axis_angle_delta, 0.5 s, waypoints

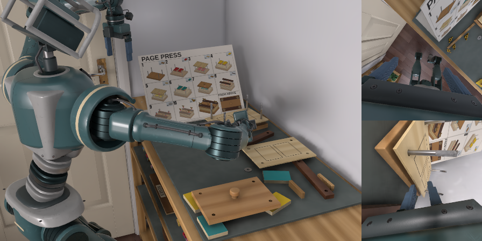R 618 -276 62, 81 48 -33, 15 38 91, 28. L 389 150 310, 0 0 -100, 0 -100 0, 110. Base. Camera -485 -1026 708, 64 63 -43, 69 -72 -4

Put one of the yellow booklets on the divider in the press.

right position: -0.5 -1.3 0.0; rotation: 0.87 -0.50 -0.07 0.3
left position: 0.0 0.0 0.0
base: 0.0 0.0 0.0
